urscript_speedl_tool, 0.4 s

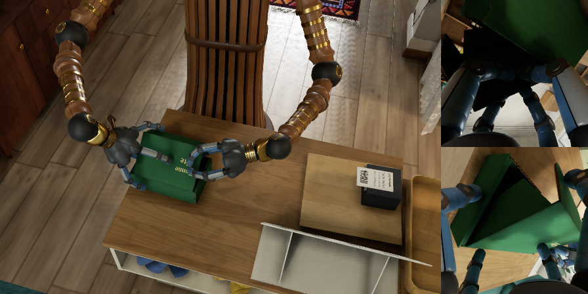R -219 1169 877, 57 79 22, 78 -43 -46, 132, tips 0 -77 179, 103 0 178, 1 74 178, -97 0 179. L -81 1150 829, -96 27 -8, 29 94 -20, 17, tips 0 19 175, 16 3 171, -2 -18 171, -17 0 175. Base. Camera 2119, 1 78 62, 100 -1 0

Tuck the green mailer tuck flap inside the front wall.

speedl(in_tool([-0.010, -0.003, 0.001, -0.04, -0.04, -0.02]), a=5) # right
rq_move(108) # right
set_thumb([0.000, 0.006, 0.000]) # right
set_index([0.000, 0.000, 0.000]) # right
set_middle([-0.001, -0.003, 0.001]) # right
set_ring([0.000, 0.000, 0.000]) # right
speedl(in_tool([-0.024, 0.020, -0.066, 0.00, 0.00, 0.00]), a=5) # left
rq_move(240) # left
set_thumb([0.000, 0.000, 0.000]) # left
set_index([0.000, 0.000, 0.000]) # left
set_middle([0.000, 0.011, 0.000]) # left
set_ring([0.000, 0.000, 0.003]) # left
set_base([0.000, 0.000, 0.000])
